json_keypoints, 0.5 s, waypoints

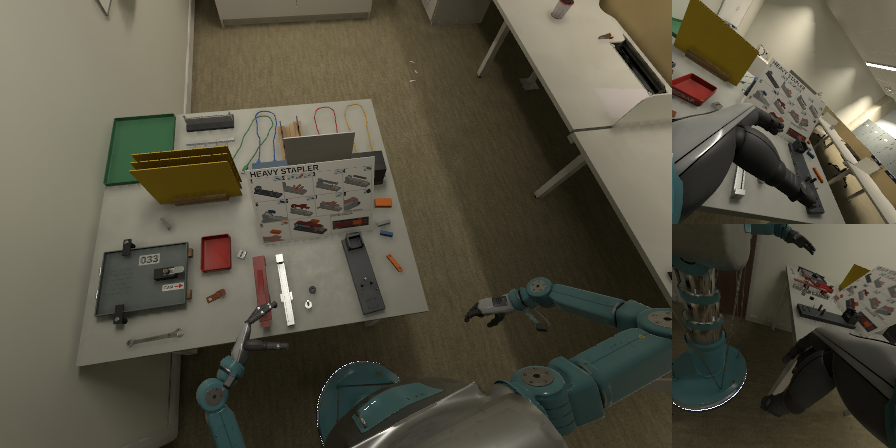R 190 -401 905, -28 19 -94, 58 82 0, 40, tips 15 9 124, 15 84 125, 7 44 74. L 410 195 1052, -5 -99 -15, -100 4 9, 96, tips 15 12 123, 21 -106 124, 4 -106 125. Base. Camera 259 135 1966, 37 -21 -91, -39 -92 5
{"right": {"points": [223.7, -423.8, 1018.0, 173.2, -425.0, 905.2, 207.6, -376.1, 905.1], "thumb": [15.0, 9.2, 124.2], "index": [15.1, 84.2, 125.3], "middle": [6.6, 43.8, 74.4]}, "left": {"points": [416.6, 313.1, 1069.3, 352.4, 197.0, 1057.0, 467.8, 192.2, 1046.5], "thumb": [15.2, 11.9, 123.1], "index": [21.2, -105.6, 124.3], "middle": [4.1, -106.1, 125.3]}, "base": [0.0, 0.0, 0.000]}

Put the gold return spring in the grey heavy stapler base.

{"right": {"points": [223.6, -423.9, 1018.1, 173.1, -425.1, 905.2, 207.5, -376.2, 905.1], "thumb": [15.3, 9.0, 124.0], "middle": [6.6, 43.9, 74.2]}, "left": {"points": [416.8, 313.1, 1069.1, 352.6, 196.9, 1056.8, 468.0, 192.1, 1046.3]}, "base": [-12.8, 3.8, -0.002]}
